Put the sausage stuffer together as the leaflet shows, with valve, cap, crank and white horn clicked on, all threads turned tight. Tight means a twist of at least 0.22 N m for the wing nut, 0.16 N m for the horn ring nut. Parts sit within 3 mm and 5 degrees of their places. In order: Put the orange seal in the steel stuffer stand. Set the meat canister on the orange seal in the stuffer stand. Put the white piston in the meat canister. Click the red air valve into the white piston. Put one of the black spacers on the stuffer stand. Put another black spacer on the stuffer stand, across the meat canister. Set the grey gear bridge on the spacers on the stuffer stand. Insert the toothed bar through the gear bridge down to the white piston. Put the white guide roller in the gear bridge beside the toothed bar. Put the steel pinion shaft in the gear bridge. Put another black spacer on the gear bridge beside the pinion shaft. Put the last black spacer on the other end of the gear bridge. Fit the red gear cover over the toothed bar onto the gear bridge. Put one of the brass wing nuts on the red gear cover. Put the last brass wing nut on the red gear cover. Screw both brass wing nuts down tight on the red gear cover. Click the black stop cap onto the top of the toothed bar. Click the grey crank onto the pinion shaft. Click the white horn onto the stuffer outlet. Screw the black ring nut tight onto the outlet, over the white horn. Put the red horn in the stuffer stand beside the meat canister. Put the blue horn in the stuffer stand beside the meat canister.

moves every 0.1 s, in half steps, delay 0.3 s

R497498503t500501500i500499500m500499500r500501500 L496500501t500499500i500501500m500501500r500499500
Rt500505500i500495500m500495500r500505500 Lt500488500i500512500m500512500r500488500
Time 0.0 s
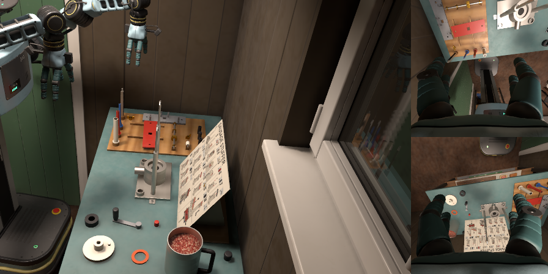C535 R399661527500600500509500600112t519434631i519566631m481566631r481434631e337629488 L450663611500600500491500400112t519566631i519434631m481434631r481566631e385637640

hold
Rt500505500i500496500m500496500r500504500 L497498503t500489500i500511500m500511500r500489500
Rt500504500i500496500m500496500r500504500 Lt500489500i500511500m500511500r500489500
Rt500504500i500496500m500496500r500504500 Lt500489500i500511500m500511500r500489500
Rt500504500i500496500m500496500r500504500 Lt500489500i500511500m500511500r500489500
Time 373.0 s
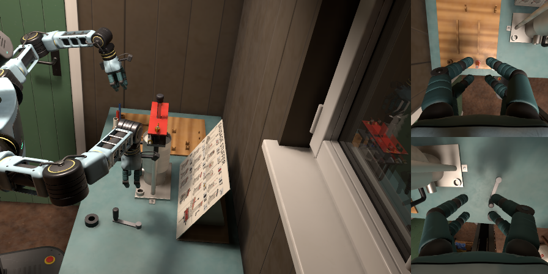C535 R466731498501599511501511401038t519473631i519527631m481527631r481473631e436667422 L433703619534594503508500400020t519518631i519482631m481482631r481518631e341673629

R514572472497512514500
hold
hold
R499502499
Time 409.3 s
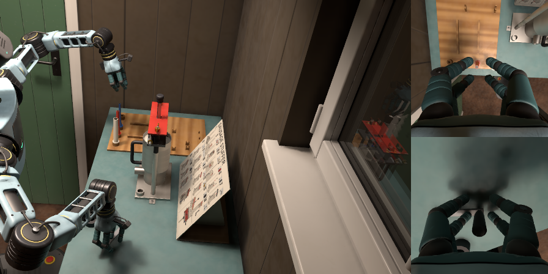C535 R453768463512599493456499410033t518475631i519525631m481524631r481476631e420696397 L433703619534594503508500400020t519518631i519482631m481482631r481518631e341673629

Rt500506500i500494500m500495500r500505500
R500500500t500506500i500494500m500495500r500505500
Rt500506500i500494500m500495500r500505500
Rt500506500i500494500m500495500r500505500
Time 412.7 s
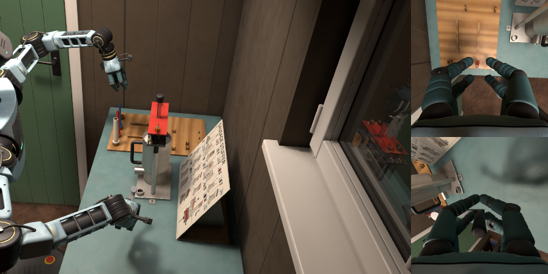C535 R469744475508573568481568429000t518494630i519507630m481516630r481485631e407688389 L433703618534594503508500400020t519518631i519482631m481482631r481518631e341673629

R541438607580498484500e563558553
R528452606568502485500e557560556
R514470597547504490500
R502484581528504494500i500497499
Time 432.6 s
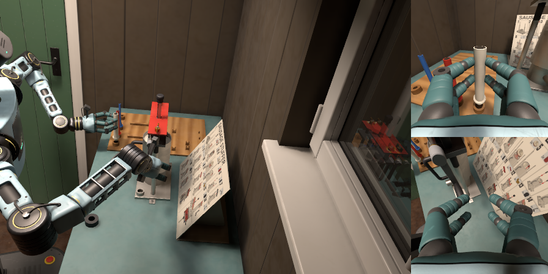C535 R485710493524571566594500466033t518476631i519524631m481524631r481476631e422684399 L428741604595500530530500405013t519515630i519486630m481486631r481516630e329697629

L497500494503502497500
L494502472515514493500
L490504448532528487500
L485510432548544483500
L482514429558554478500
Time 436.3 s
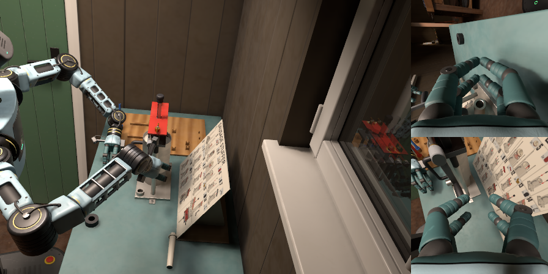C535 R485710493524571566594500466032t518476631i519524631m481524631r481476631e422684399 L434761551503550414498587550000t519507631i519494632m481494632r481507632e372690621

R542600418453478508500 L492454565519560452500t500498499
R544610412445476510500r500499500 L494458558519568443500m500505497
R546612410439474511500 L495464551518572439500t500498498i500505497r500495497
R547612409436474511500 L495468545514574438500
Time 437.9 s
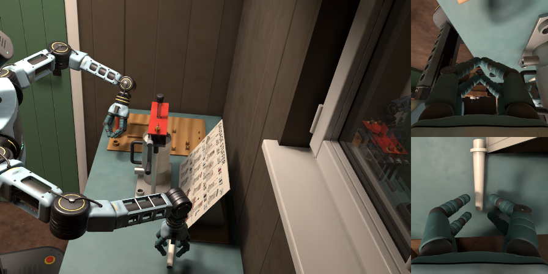C535 R505758454500600504600500500030t518477631i519523631m481523631r481477631e437690417 L431742582482583447595502470000t519508631i519495631m481494631r481507631e367679623

L495472534508580446500e475490509
L493472535509580448500e468488510
L493470535512580448500r500496498
L495470537514580449500
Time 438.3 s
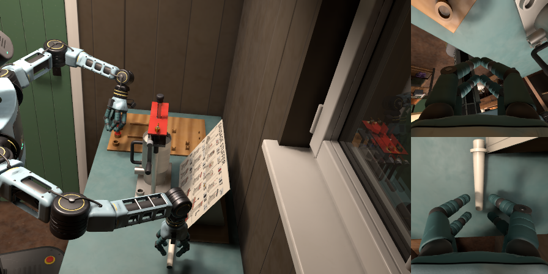C535 R505758454500600504600500500030t518477631i519523631m481523631r481477631e437690417 L430738588487589457569477431000t519508631i519495631m481494631r481507631e363678625

L495468540515578448500m500503498
L495468542518578447500
L495464542522576446500
L495462545528574446500
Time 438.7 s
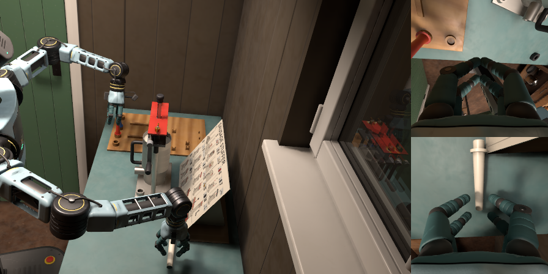C535 R505758454500600504600500500030t518477631i519523631m481523631r481477631e437690417 L430733594498594467522468408000t519508630i519495630m481494631r481507630e356676627

L496462547528568449500
L499464547528558452500
L499474535519540466500
L500484520511522480500
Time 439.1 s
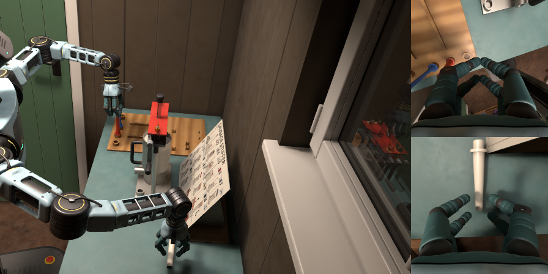C535 R505758454500600504600500500030t518477631i519523631m481523631r481477631e437690417 L429727602516596477472482406000t519508630i519495630m481494630r481507630e347677629

L499494507
hold
hold
Lr500497498
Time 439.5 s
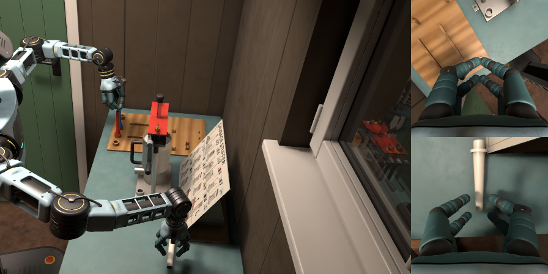C535 R505758454500600504600500500030t518477631i519523631m481523631r481477631e437690418 L430723607529594482450499414000t519508630i519495630m481494630r481507630e339679630

R497506500
R497526503
R499544504501502499500 Lr500497499
R499552504
R499548504
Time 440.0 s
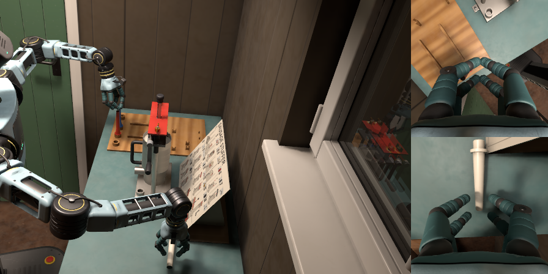C535 R505759454500600504600500500030t518477631i519523631m481523631r481477631e437690418 L430723607529594482449500414000t519508630i519495630m481494630r481507630e338679630

R497542503
R497534503
R497522500
hold
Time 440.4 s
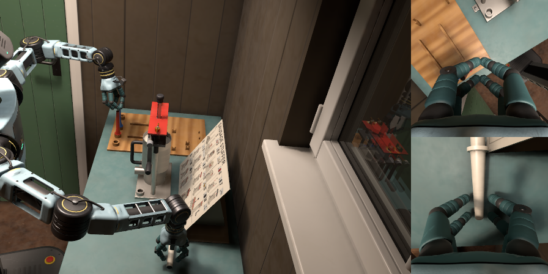C535 R505767455500600505600500499030t518477631i519523631m481523631r481477631e438693419 L430723607529594482449499414000t519508630i519495630m481494630r481507630e339679630

hold
hold
Rt500503500i500498500m500498500r500502500
Rt500506500i500495500m500496500r500505500
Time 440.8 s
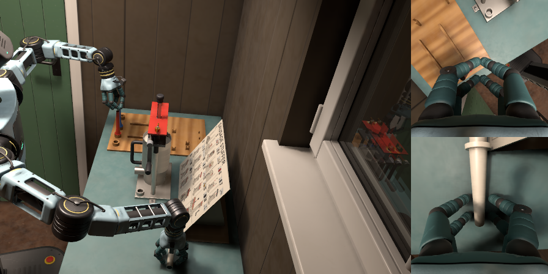C535 R505771455500600505600500499030t518477631i519523631m481523631r481477631e438695420 L430723607529594482449499414000t519508630i519495630m481494630r481507630e339679630

Rm500496500
Rt500506500i500495500m500496500r500505500
Rt500506500i500495500m500496500r500505500
Rt500506500i500495500m500496500
Rt500500499i500501500m500501500r500504500
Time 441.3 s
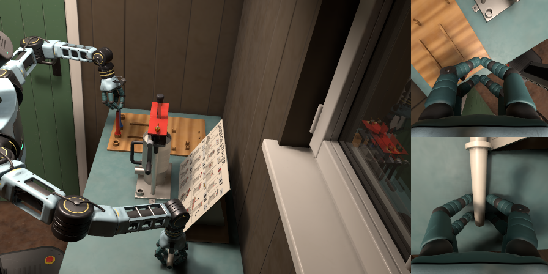C535 R505771455500600505600500499021t518482631i519519631m481520631r481481631e438695420 L430723607529594482449499414000t519508630i519495630m481494630r481507630e339679630

R500498500t500503499i500498500m500498500r500501500 Lr500496499
Rt500509497i500488496m500489497r500509497
Rt500515495i500479492m500480492r500517493
Rt500517493i500475489m500476489r500521490
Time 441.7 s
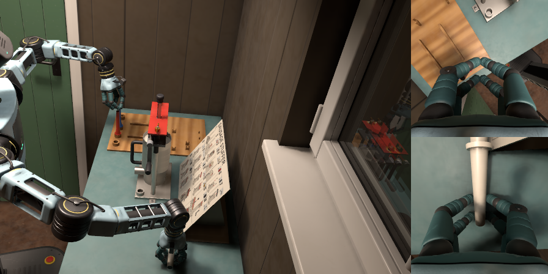C535 R505771455501600505600500499019t518484632i519519632m481519631r481484631e438695420 L430723607529594482449499414000t519508630i519495630m481494630r481507630e339679630

R497490500
R497480500i500477489m500478490
R497466500
R499454499
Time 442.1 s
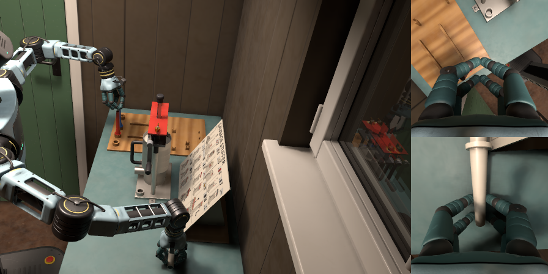C535 R505771455500600505600500499015t518485631i519516631m481517631r481486631e438695420 L430723607529594482449499414000t519508630i519495630m481494630r481507630e339679630

R497460497
R499474499
hold
R497496500
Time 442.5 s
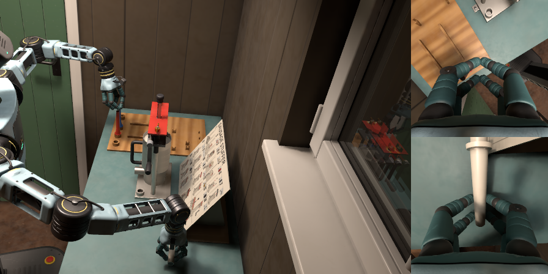C535 R505765455501600505600499499015t518485631i519516631m481517631r481486631e438693419 L430723607529594482449499414000t519508630i519495630m481494630r481507630e339679630

hold
hold
R476504524504510504500
R455508551509522508500
R426508584517540514500
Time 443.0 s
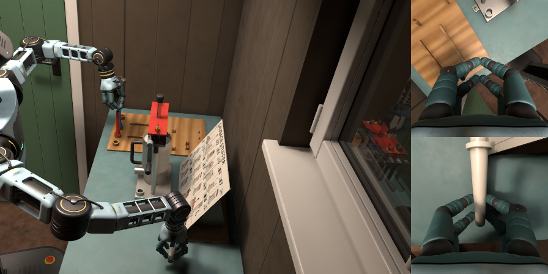C535 R505763455501600505600500499015t518485631i519516631m481517631r481486631e437692418 L430723607529594482449499414000t519508630i519495630m481494630r481507630e339679630

R408504606521554518500 Lr500497498
R394500617526562522500
R390496621527564527500
R384494621529562528500e490504485 Lr500497499
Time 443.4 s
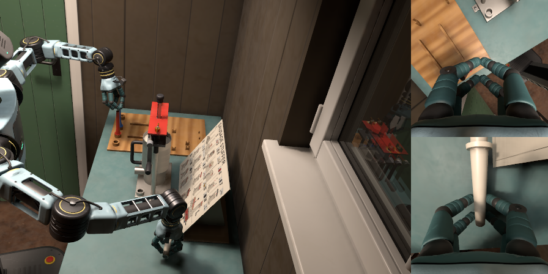C535 R499764462498600509599503489015t518485631i519516631m481517631r481486631e437693417 L430723607529594482449499414000t519508630i519495630m481494630r481507630e339679630

R384490621529562528500 Le500496500
R382490620527560527500 Li500504499
R382488620527558527500
R381490619527556527500
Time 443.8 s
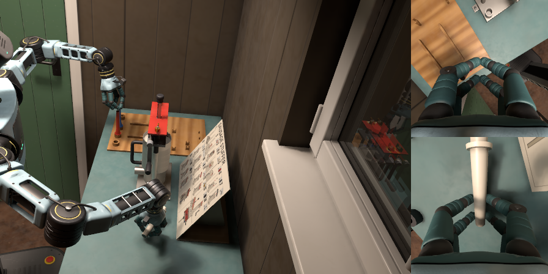C535 R481764482491596525588519456015t518485631i519516631m481517631r481486631e435694414 L430723607529594482449499414000t519508630i519495630m481494630r481507630e339679630

R378492619527554527500 Li500504498
R378492619529552525500
R380494620527550527500
R380494623527548527500
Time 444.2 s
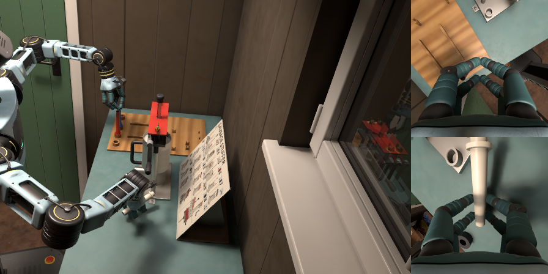C535 R462763502489590542565538434015t518485631i519516631m481517631r481486631e434695413 L430723607529594482449499414000t519508631i519495631m481494630r481507630e339679630

R382496623527546527500
R392496621524544527500
R408496617521540524500
R440498598519532521500
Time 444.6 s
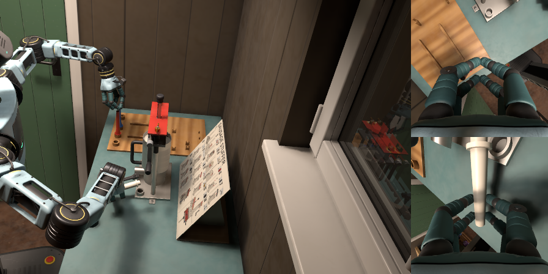C535 R443762522491582557537555426015t518485631i519516631m481517631r481486631e436699418 L430723607529594482449499414000t519508631i519495630m481494630r481507630e339679630

R475498579514524517500e506538559
R515498551
R538498529506508506500
R538498512
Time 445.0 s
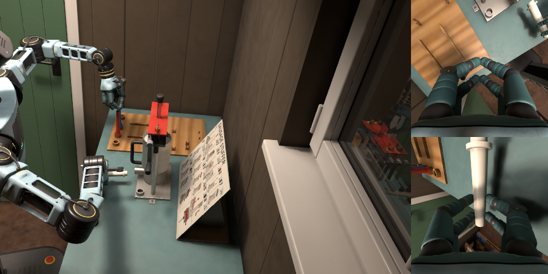C535 R427762542495574567511567427015t518485631i519516631m481517631r481486631e439709430 L430723607529594482449499414000t519508631i519495630m481494630r481507630e339679630

hold
R508496500
hold
hold
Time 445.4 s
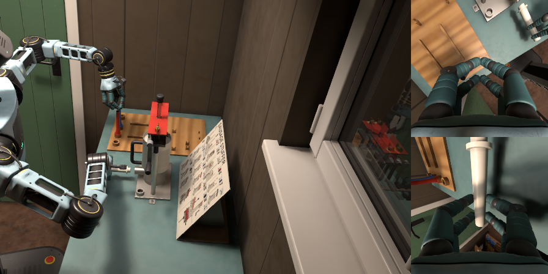C535 R431762549495571570503570429015t518485631i519516631m481517631r481486631e440710435 L430723607529594482449499414000t519508631i519495630m481494630r481507630e339679630

hold
R500500497501502499500
R500500497500504497500
Li500503498
R500500497
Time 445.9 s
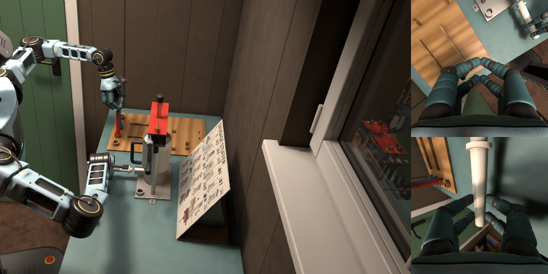C535 R432761549495571570503571429015t518485631i519516631m481517631r481486631e440710435 L430723607529594482449499414000t519508631i519495630m481494630r481507630e339679630

R506500497501500499500 Lr500496498
R513500498
R518498498 Lm500504499r500496499
R518498498
